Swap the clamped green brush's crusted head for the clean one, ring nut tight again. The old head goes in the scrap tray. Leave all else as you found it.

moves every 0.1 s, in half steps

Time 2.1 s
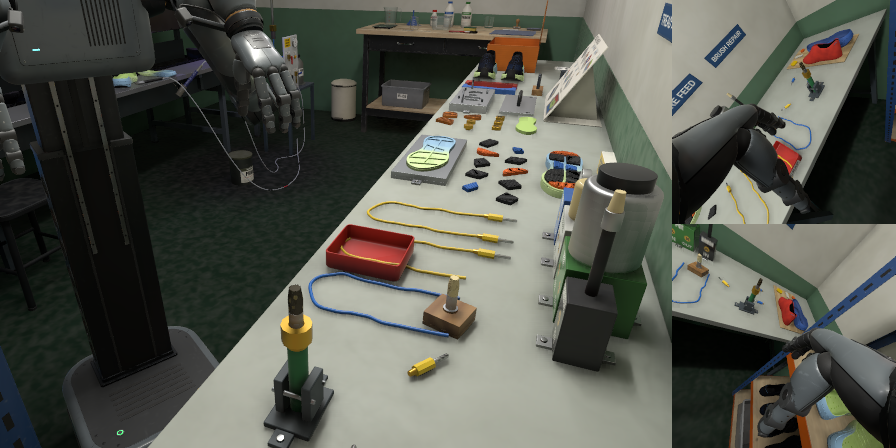C527 R389554405500600499560499420096t517487622i529606624m506607625r482607621e327576452 L468555456501600499440501580096t517513622i529394623m506393625r482393621e453569541

hold
R500494500 L500494500
R500480500e501482498 L500480500e501482498
R500464500e500464500 L500464500e500464500
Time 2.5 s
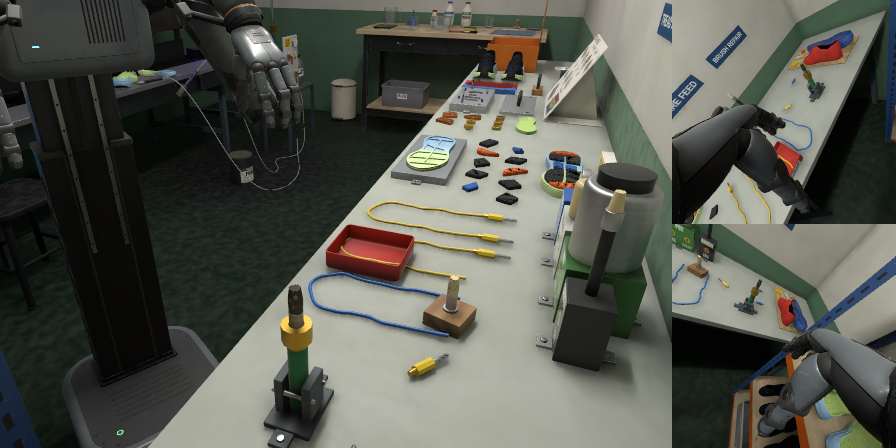C527 R389552405500600499560500420096t517487622i529606624m506607625r482607621e327575452 L468553456500600499440501580096t517513622i529394623m506393625r482393621e453568540

R500458500e498456503 L500458500e499456502
R499464502e496460505 L499464502e498460506
R499476502e496474505 L499478502e499474504
R500492500 L500492500
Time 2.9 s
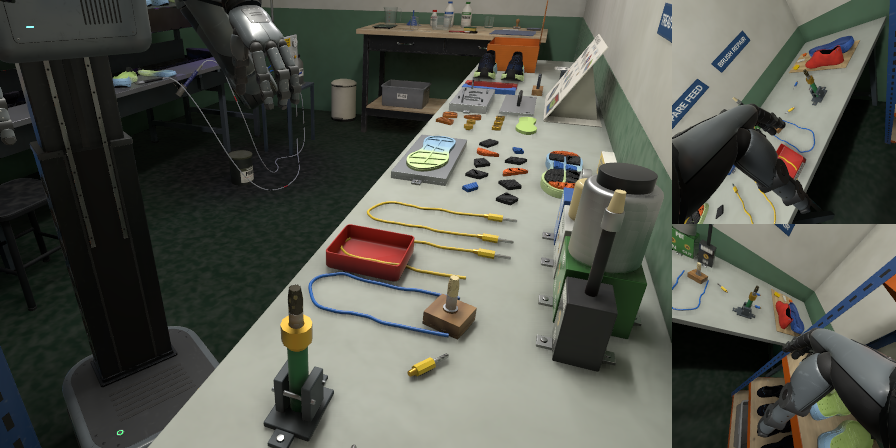C527 R389545405500600499560499420096t517487622i529606624m506607625r482607621e327567453 L468545456501600499440501580096t517513622i529394623m506393625r482393621e453560541

hold
hold
hold
hold
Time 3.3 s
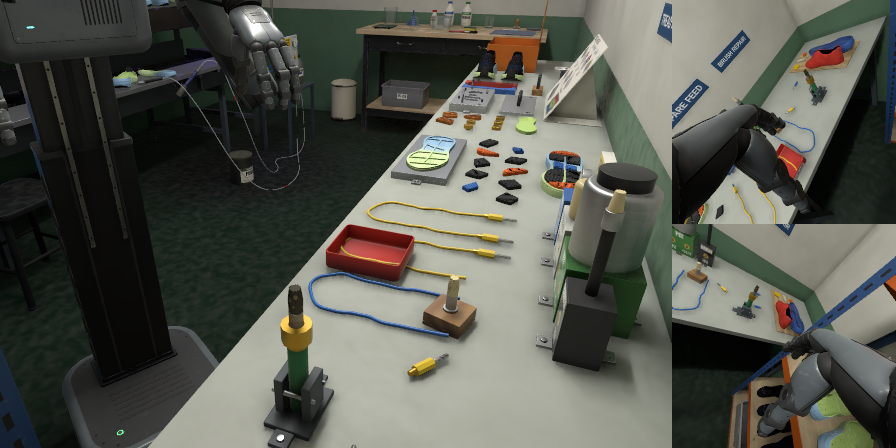C527 R389545405500600499560499420096t517487622i529606624m506607625r482607621e327567452 L468546456500600499440501580096t517513622i529394623m506393625r482393621e453560541

B500500502
B501500510
B503500522
R503500500 L502500501 B505500535
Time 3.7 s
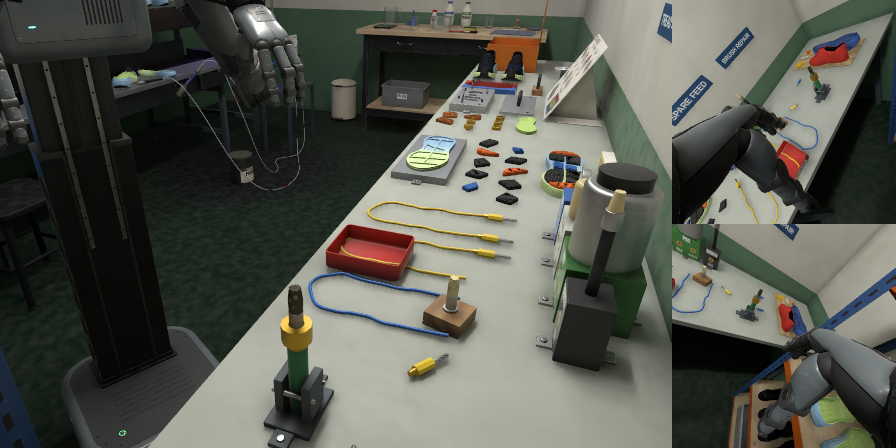C527 R394545406500600499563499423096t517487622i529606624m506607625r482607621e329567451 L471545460501600499436501577096t517513622i529394623m506393625r482393621e453560543

B506500545
R506500502 B507500554
L503500503 B508500562
B508501569
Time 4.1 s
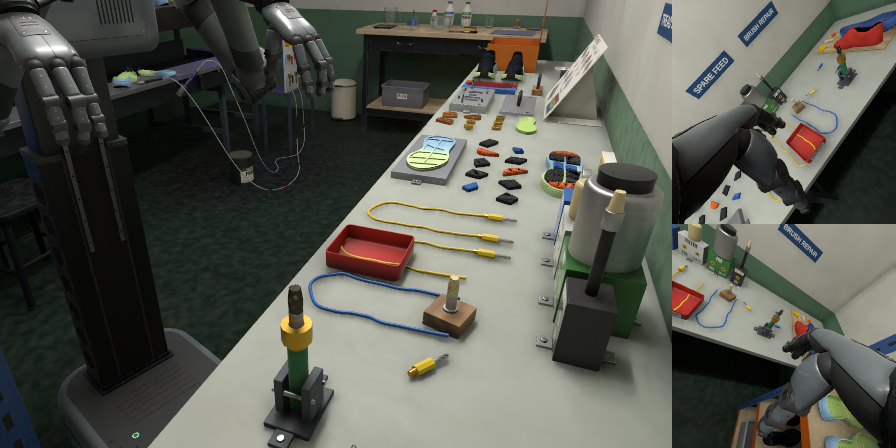C527 R416545411500600500575499434096t517487622i529606623m506607625r482607621e343567445 L483545477501600499424501565096t517513622i529394623m506393625r482393621e451560555

B509501575
B510501578
B510501578
B510501578
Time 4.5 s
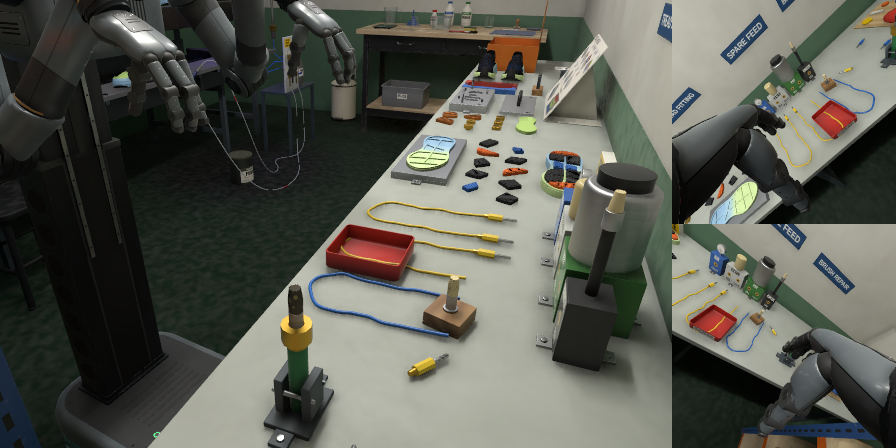C527 R440545422500600500587499451096t517487622i529606624m506607625r482607621e364567440 L492545500501600500413501549096t517513622i529394623m506393625r482393621e443560572

L498500501 B510501576
B509501571
B508501565
B507501557
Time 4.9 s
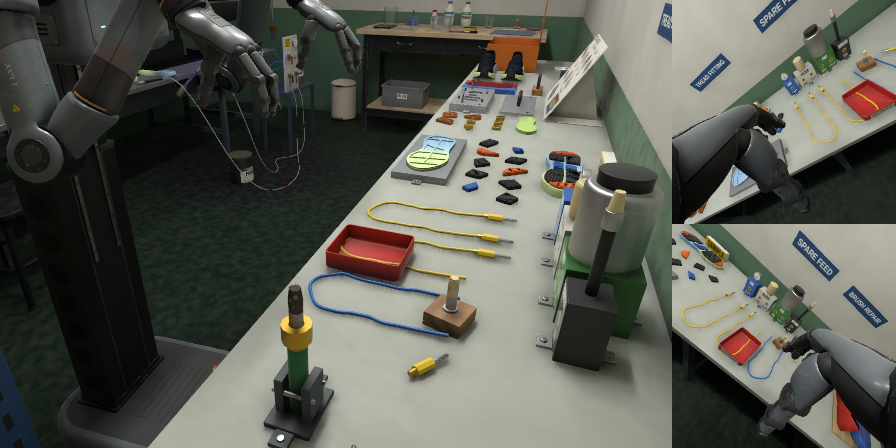C527 R464545440500600500596500473096t517487622i529606624m506607625r482607621e384567440 L496546529501600500404501527096t517513622i529394623m506393625r482393621e433560586

B506501548
B505501537
L500498498 B504500527
R497500496 L499498496 B502500515
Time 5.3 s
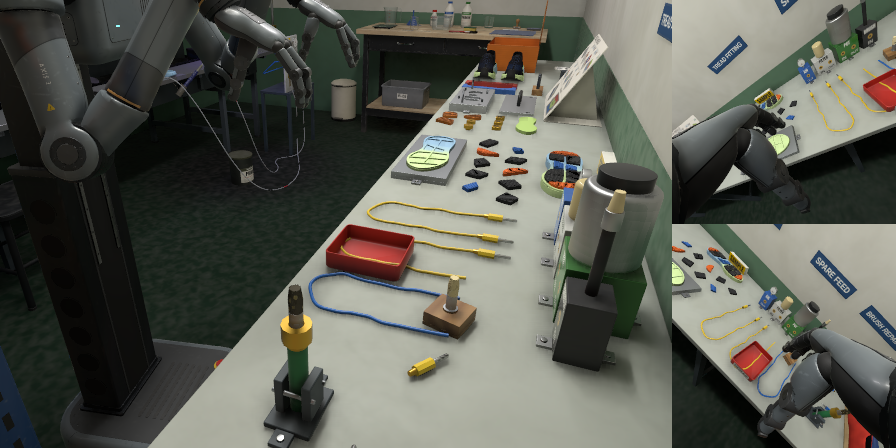C527 R474545450500600500599499484096t517487622i529606623m506607625r482607621e396567441 L496545542501600500401501516096t517513622i529394623m506393625r482393621e427560592

B502500503
B507500489
L500500498 B516500474
R504502497 L505502495 B525499458
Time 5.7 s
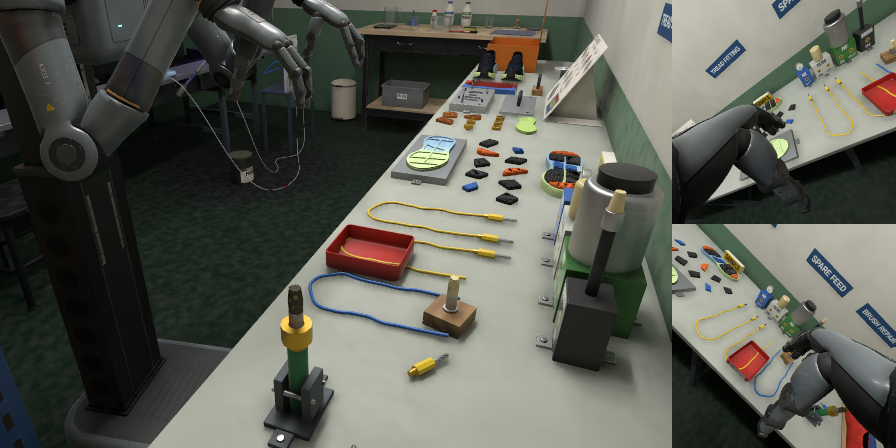C527 R474544446501600499598499480096t517487622i529606623m506607625r482607621e397567440 L500545536501600499402502520096t517513622i529394623m506393625r482393621e432560591

R509504494 B533499445
B540498436
R502502493 B545497430
L501500496 B548497424
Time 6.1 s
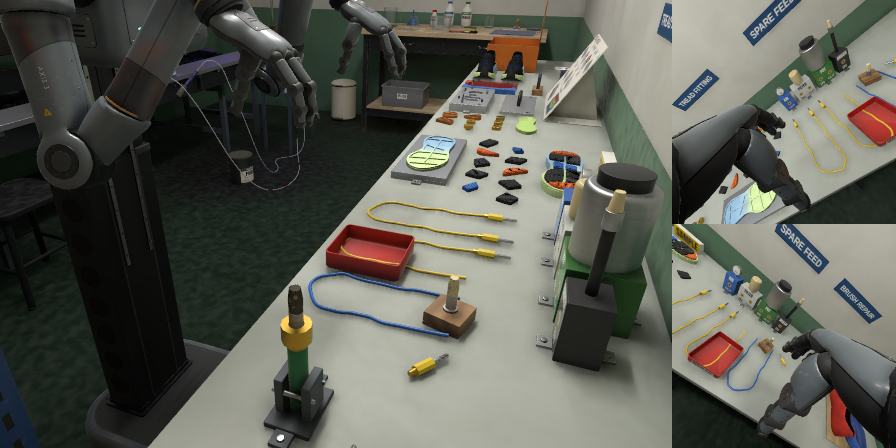C527 R477545422500600499592499461096t517487622i529606623m506607625r482607621e400567433 L521545506501600499408501539096t517513622i529394623m506393625r482393621e460560575

B549497424
B547497426
B544497431
B539497439
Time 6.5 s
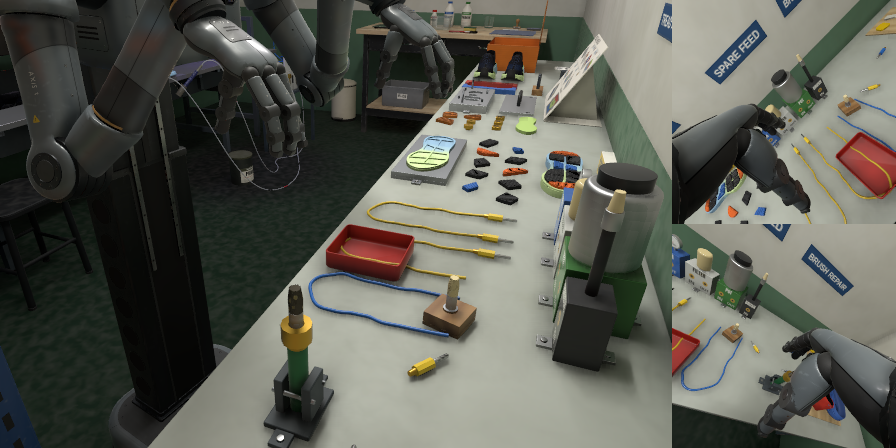C527 R475545396500600500582500443096t517487622i529606623m506607625r482607621e401567424 L535546469500600500418501557096t517513622i529394623m506393625r482393621e491560549

L495498503 B532498450
R496498505 B524498464
B515499479
L496496508
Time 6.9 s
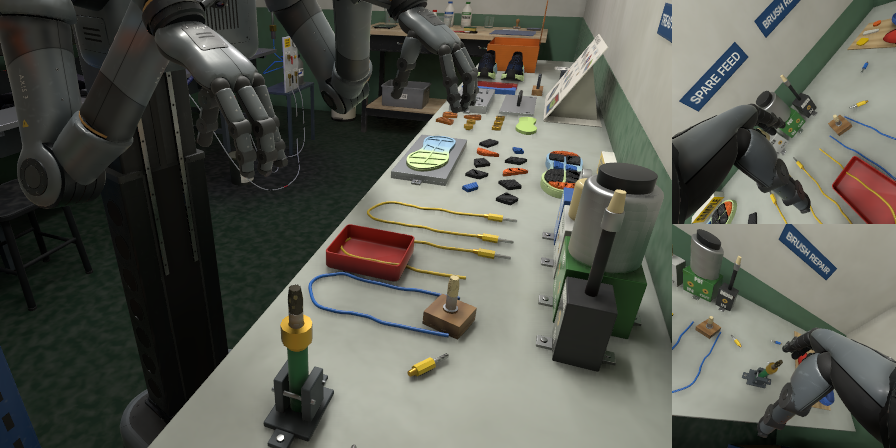C527 R471545385500600500576500435096t517487622i529606623m506607625r482607621e401567419 L538546451500600500424500565096t517513622i529394623m506393625r482393621e505560532

R498496507 L498498510
R498496507
hold
L502500496
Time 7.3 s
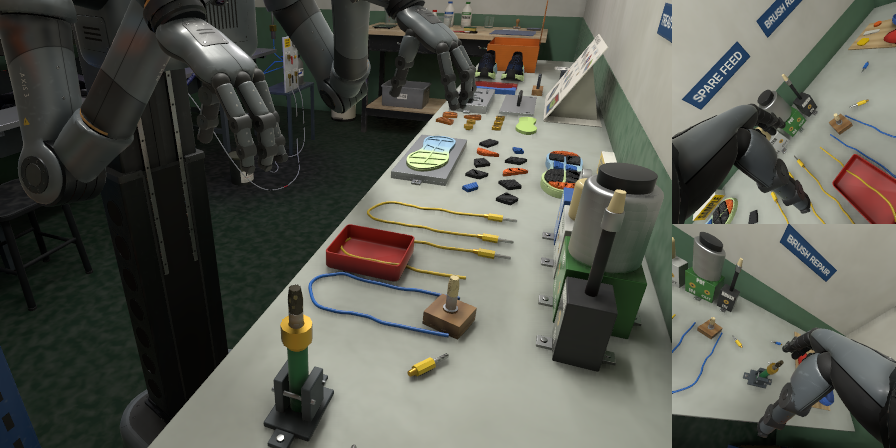C527 R471544386500600499576499435096t517487622i529606623m506607625r482607621e401567419 L538545453501600499424501565096t517513622i529394623m506393625r482393621e505560532

hold
hold
hold
hold
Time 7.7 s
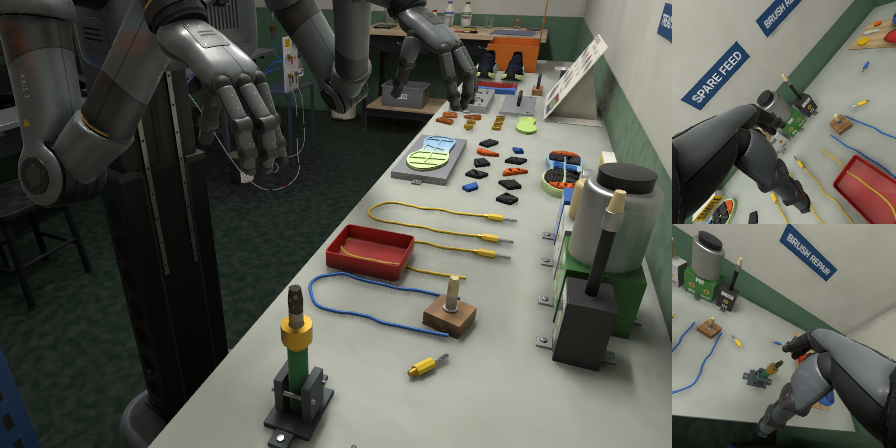C527 R471545386500600499576499435096t517487622i529606623m506607625r482607621e401567419 L538545453501600499424501565096t517513622i529394623m506393625r482393621e505560532

E493508
E477525
E464540
E464539
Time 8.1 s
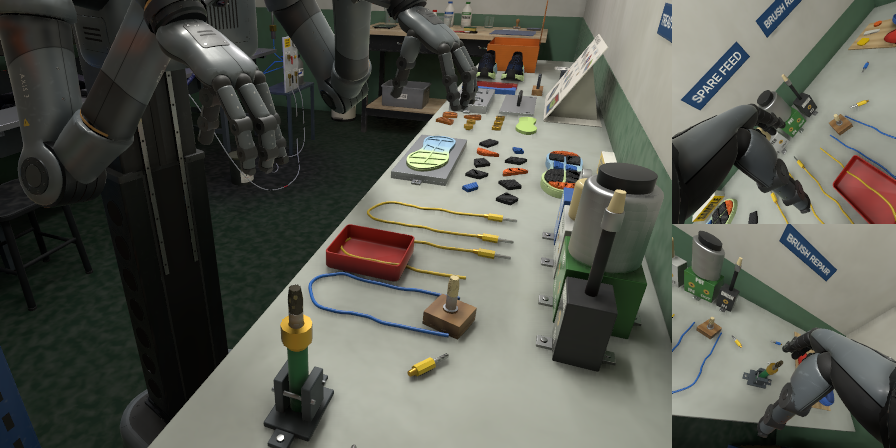C527 R471545386500600499576499435096t517487622i529606623m506607625r482607621e401567419 L538545452501600499424501565096t517513622i529394623m506393625r482393621e505560532

hold
hold
hold
hold
hold
